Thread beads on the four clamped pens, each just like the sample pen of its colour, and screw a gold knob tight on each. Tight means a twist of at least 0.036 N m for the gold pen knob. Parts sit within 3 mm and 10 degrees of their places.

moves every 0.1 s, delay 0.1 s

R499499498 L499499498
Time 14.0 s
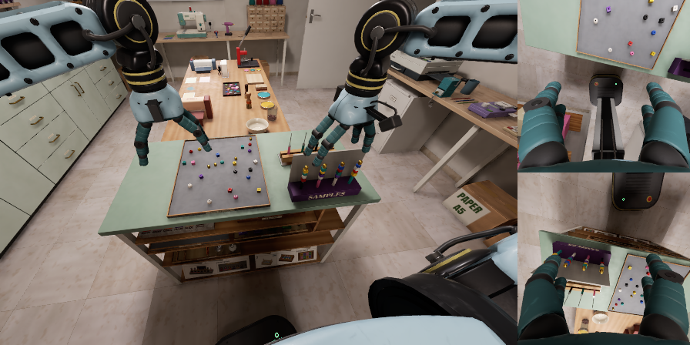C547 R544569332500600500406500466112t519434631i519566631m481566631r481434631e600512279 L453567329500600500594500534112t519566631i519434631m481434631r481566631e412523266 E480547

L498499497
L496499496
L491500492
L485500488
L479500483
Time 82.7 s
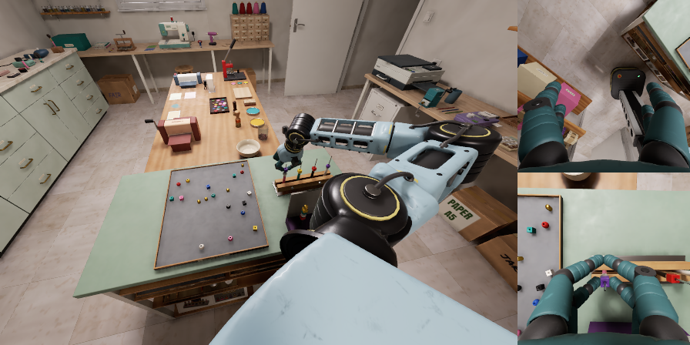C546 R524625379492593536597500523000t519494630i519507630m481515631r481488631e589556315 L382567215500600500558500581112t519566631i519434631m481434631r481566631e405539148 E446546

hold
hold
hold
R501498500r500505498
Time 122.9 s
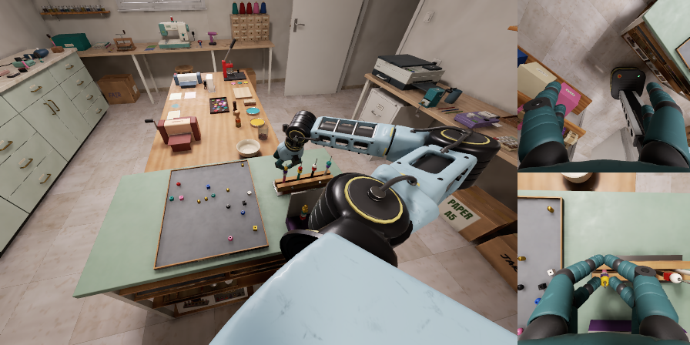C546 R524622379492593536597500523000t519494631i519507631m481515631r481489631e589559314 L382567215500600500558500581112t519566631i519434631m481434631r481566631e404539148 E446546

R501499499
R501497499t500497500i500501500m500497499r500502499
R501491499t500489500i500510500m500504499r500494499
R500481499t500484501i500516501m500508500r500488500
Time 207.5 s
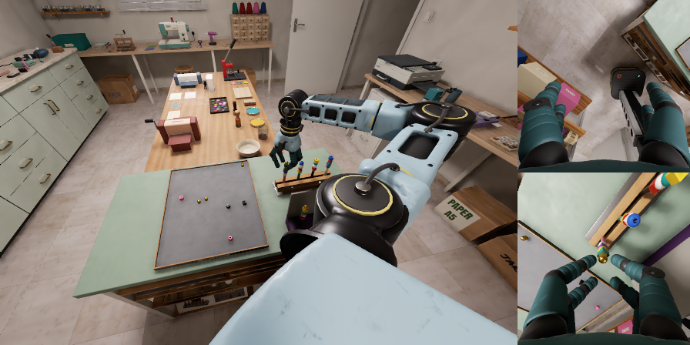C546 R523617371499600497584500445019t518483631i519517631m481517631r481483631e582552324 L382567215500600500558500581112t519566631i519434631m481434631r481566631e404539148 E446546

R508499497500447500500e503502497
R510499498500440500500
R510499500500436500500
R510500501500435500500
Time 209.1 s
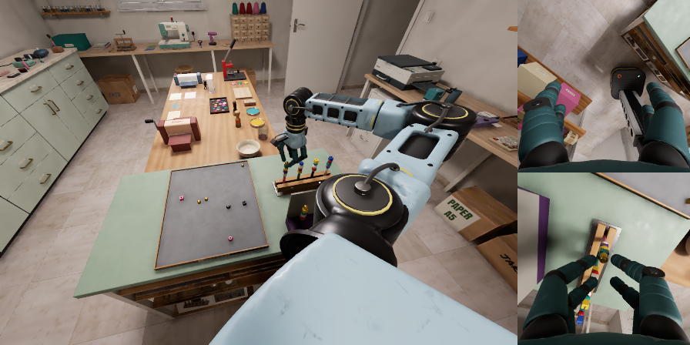C546 R529617378503600502444500583019t518483631i519517631m481517631r481483631e582552324 L382567215500600500558500581112t519566631i519434631m481434631r481566631e404540148 E446546

hold
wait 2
R500500499t500505500i500495500m500495500r500505500
hold
R500500499t500505500i500495500r500505500
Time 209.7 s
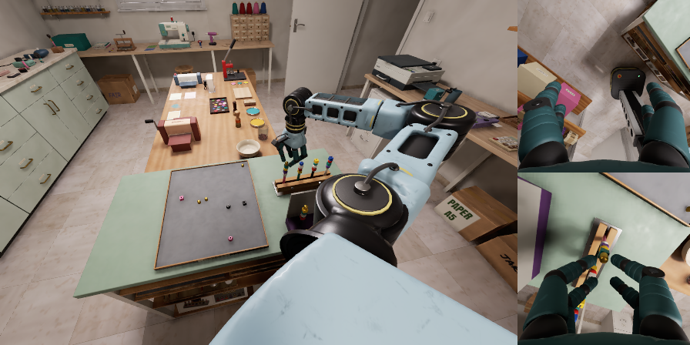C546 R529617378503600502440500580016t518484631i519516631m481516631r481484631e582552324 L382567215500600500558500581112t519566631i519434631m481434631r481566631e404540148 E446546

R500500498501502500500t500503499i500495499m500496499r500504499
R501500498501509500500t500506498i500491496m500492497r500508497e501503499
R502500496500519500500t500509496i500486493m500487494r500512494
R503499494500533500500r500511495
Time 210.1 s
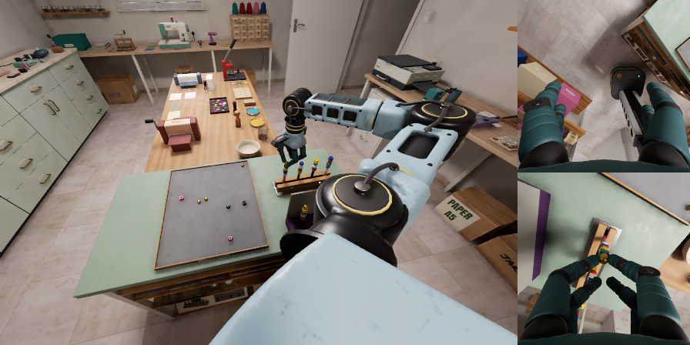C546 R529617378503600502442500582009t518488631i519512631m481510630r481490630e582552324 L382567215500600500558500581112t519566631i519434631m481434631r481566631e404540148 E446546

R503499492500546500500t500509496i500485494m500491496r500509496
R502499490500557500500e503501497
R501499489500564500500e503502497
R498499488500568500500
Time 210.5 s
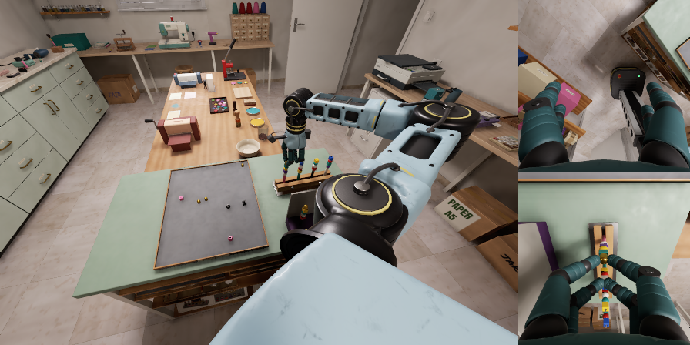C546 R530617376504600500488500599007t518489630i519512631m481506628r481494628e583551323 L382567215500600500558500581112t519566631i519434631m481434631r481566631e404539148 E446546

R496499488500570500500
R494499489501571500500
R492499491501571500500e500501500
R491499493500570500500e500504501
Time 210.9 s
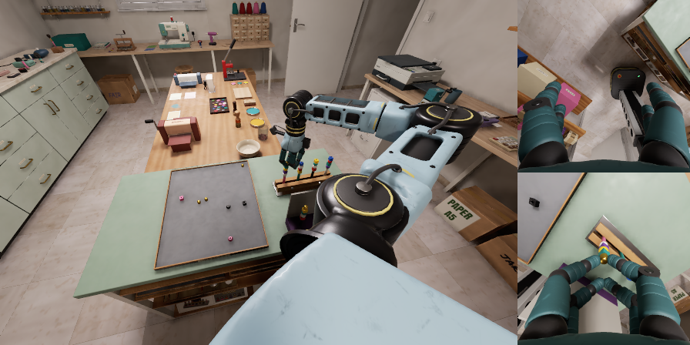C546 R529617372503600498566500575007t518489630i519512631m481506628r481494628e583552322 L382567215500600500558500581112t519566631i519434631m481434631r481566631e404540148 E446546

R490499495500570501500
R489499497500570501500
R489499499500570500500
R489499502500571500500
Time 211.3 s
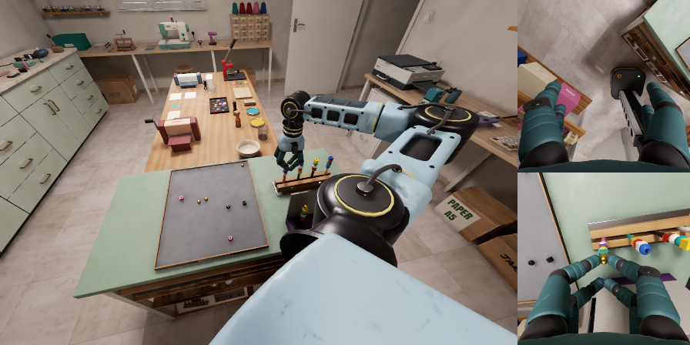C546 R525617371500600497600500500007t518489630i519512631m481506628r481494628e583552323 L382567215500600500558500581112t519566631i519434631m481434631r481566631e404540148 E446546

R490499504500571500500e496502505
R492499506501571500500e496505505
R494499507501570500500
R496499509500570500500
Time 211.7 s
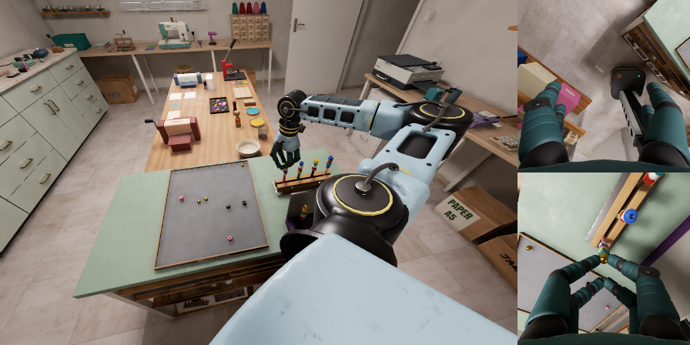C546 R522617372498600498565500424007t518489630i519512631m481506628r481494628e581552325 L382567215500600500558500581112t519566631i519434631m481434631r481566631e404539148 E446546

R498499509500570500500
R500499510500571500500
R502499509501571500500
R505499509501571500500e500503501
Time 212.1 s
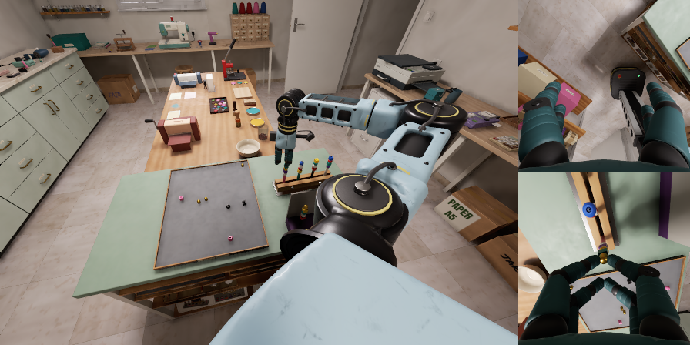C546 R521617376497600500486500401007t518489630i519512631m481506628r481494628e580552326 L382567215500600500558500581112t519566631i519434631m481434631r481566631e404539148 E446546

R507499507501570500500
R508499506500570500500
R509499504500569500500
R510499502500565500500
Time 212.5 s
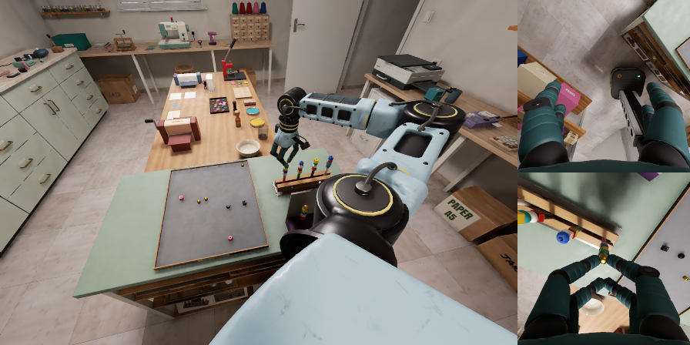C546 R523617379498600503416500446007t518488630i519511631m481506628r481494628e580552326 L382567215500600500558500581112t519566631i519434631m481434631r481566631e404539148 E446546

R509499500501559500500
R508499499501547500500e502501498
R506499498500535500500e502502498
R504499498500521500500
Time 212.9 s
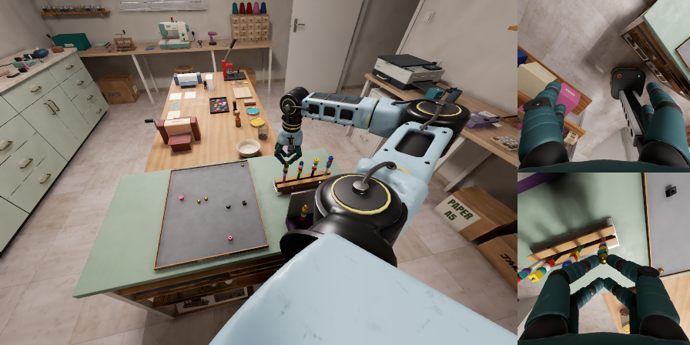C546 R526617380501600504401500515007t518488630i519511631m481506628r481494628e581551326 L382567215500600500558500581112t519566631i519434631m481434631r481566631e404539148 E446546

hold
hold
R500499499
hold
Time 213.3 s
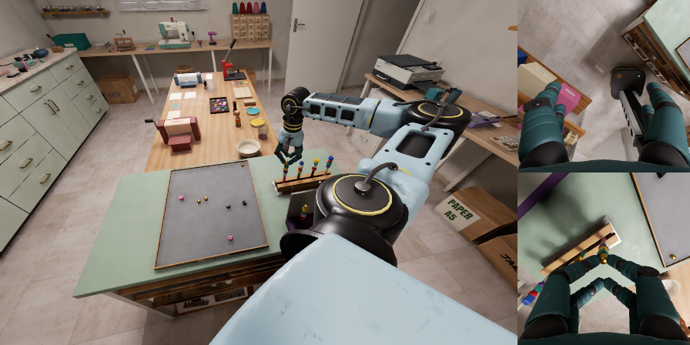C546 R527617380501600503406500533007t518488630i519511631m481506628r481494628e581552325 L382567215500600500558500581112t519566631i519434631m481434631r481566631e404539148 E446546

Rt500507497i500489495m500494497r500506497
R500499499500499500500t500502499i500496498m500498499r500502499
R500499499500496500500t500499500i500501500m500501500r500499500
R499499500500488500500t500497500i500503500m500503500r500497500
R497499500500479500500t500497500i500504500m500503500r500497500
R495499499500466500500
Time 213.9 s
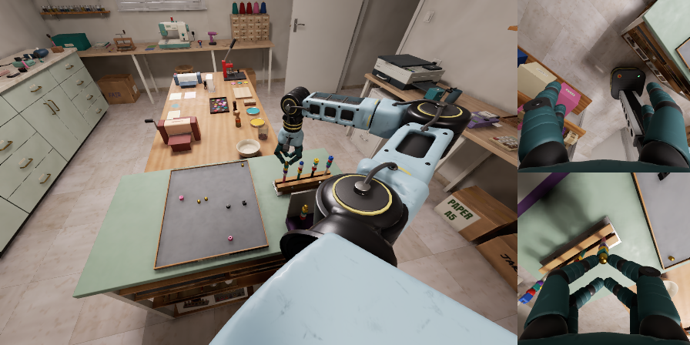C546 R527617380501600503404500528011t518486631i519513631m481508629r481492629e581552325 L382567215500600500558500581112t519566631i519434631m481434631r481566631e404539148 E446546

R493500499500455500500i500503500m500504501r500495501
R492500497500444500500m500505501r500494501
R491499496500437500500m500506502r500494502e499504502
R491499494500433500500
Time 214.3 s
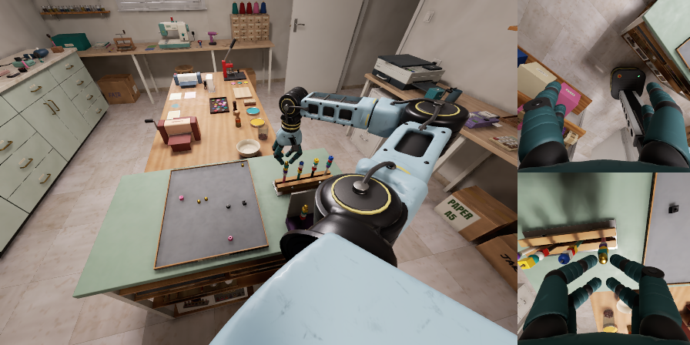C546 R524617380500600503402500479017t518484631i519516631m481512629r481488629e580551326 L382567215500600500558500581112t519566631i519434631m481434631r481566631e404539148 E446546

R492499492500431500500t501499500m500503501r500497501
R494499490500430500500m500502501
R496499489500430500500
R499499489500430500500e502500498
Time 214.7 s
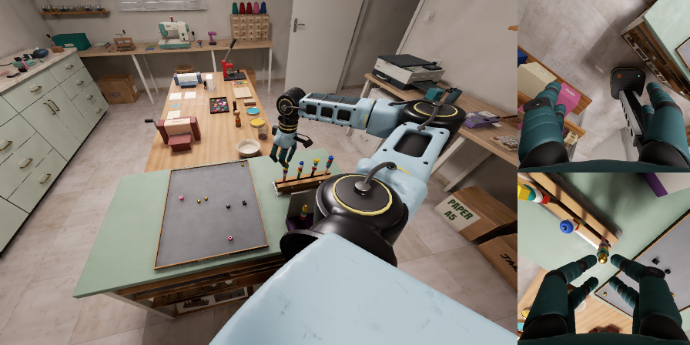C546 R521617378497600502449500414018t519483631i519517631m481516631r481484631e580552326 L382567215500600500558500581112t519566631i519434631m481434631r481566631e404539148 E446546

R500499488500430500500e502502498
R502499489500431500500e503502497
R505499489500431500500e504502496
R507499491500430500500
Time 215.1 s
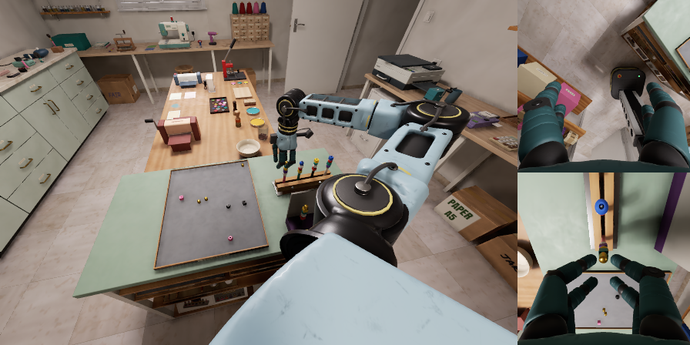C546 R521617374497600499531500405018t519483631i519517631m481517631r481483631e581552325 L382567215500600500558500581112t519566631i519434631m481434631r481566631e404539148 E446546

R509499492499430500500
R510500494499430500500
R510500495500431500500
R511499498500431500500e504501496
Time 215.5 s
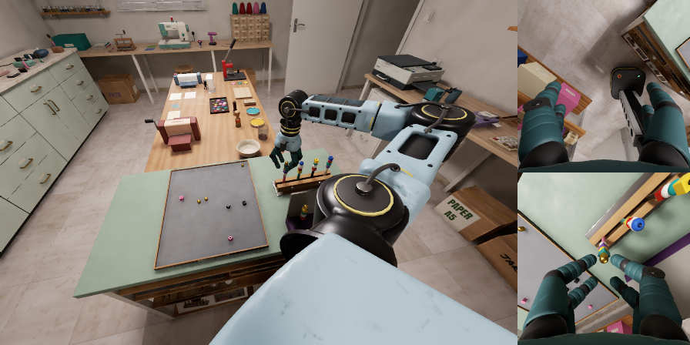C546 R524617371499600497592500460018t519483631i519517631m481517631r481483631e582552324 L382567215500600500558500581112t519566631i519434631m481434631r481566631e404539148 E446546

R511499500500430500500
R511499503500430500500
R510500504500430500500
R509499506500430500500e500502500
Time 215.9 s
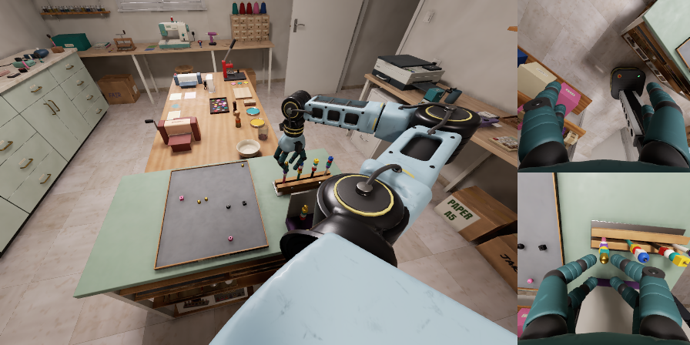C546 R527617371502600497591500542018t519483631i519517631m481517631r481483631e583552323 L382567215500600500558500581112t519566631i519434631m481434631r481566631e404540148 E446546

R507499508500430500500
R505499509500431500500
R503499509500432500500
R501499509500436500500
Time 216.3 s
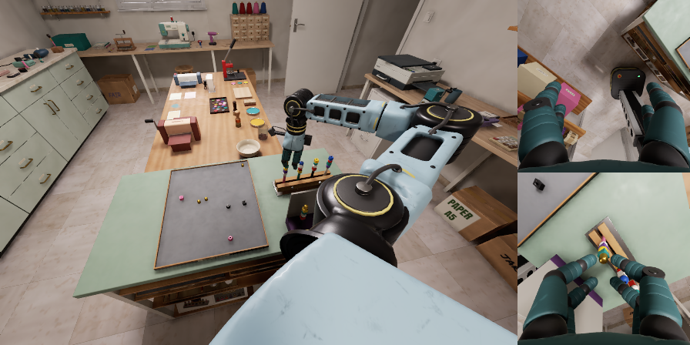C546 R530617374503600499528500596018t519483631i519517631m481517631r481483631e583552323 L382567215500600500558500581112t519566631i519434631m481434631r481566631e404539148 E446546

R499499508500442500500e497502504
R498499506500453500500e498504503
R498499504500465500500
R499499502500479500500
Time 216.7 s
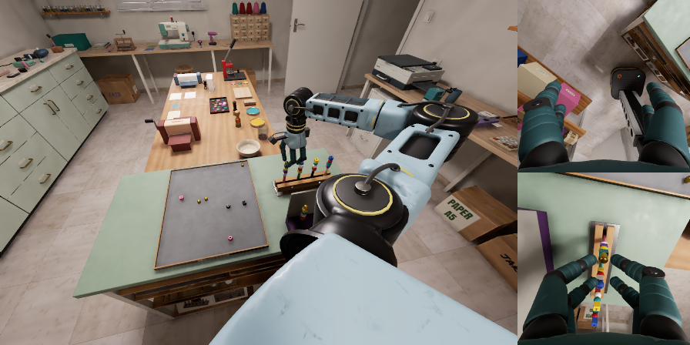C546 R530617377503600501458500591018t519483631i519517631m481517631r481483631e583552324 L382567215500600500558500581112t519566631i519434631m481434631r481566631e404539148 E446546

hold
hold
hold
hold
